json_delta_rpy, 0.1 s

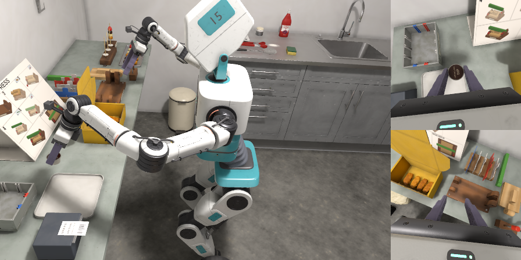R 518 -300 1050, 47 16 -87, 32 -95 0, 57. L 651 309 980, 48 2 -88, 4 -100 0, 48. Base. Camera 171 1138 1750, -2 -81 -59, -100 -3 8

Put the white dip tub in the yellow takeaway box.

{"left": {"position": {"x": -3.5, "y": -3.4, "z": 0.5}, "grip": 0.36}}
